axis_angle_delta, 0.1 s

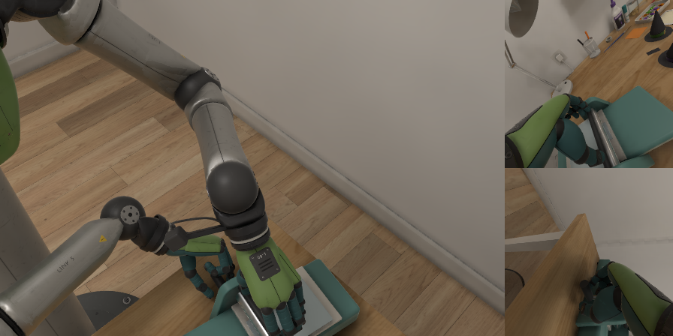R 413 187 28, 60 -23 -76, 36 93 1, 14, tips 15 28 125, 15 70 126, 6 44 74, -10 40 66, -21 39 60. L 532 158 119, 0 0 -100, -93 37 0, 78, tips 14 1 124, 21 -92 126, 4 -92 126, -13 -93 122, -27 -94 108. Camera 722 -119 849, -40 53 -75, 80 60 0

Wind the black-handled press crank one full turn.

right position: -0.6 -1.7 -0.4; rotation: -0.88 0.38 -0.30 0.2; gripper: 1.2; thumb: 0.0 0.0 0.0; index: 0.0 -0.5 -0.1; middle: 0.0 0.0 0.0; ring: 0.0 0.1 0.0; little: 0.0 0.0 0.1
left position: -0.2 0.2 -1.3; rotation: -0.02 -0.93 0.36 0.2; gripper: 7.3; thumb: 0.1 -0.6 0.1; index: 0.0 0.1 0.0; middle: 0.0 0.1 0.0; ring: 0.0 0.0 0.0; little: 0.0 0.0 0.0
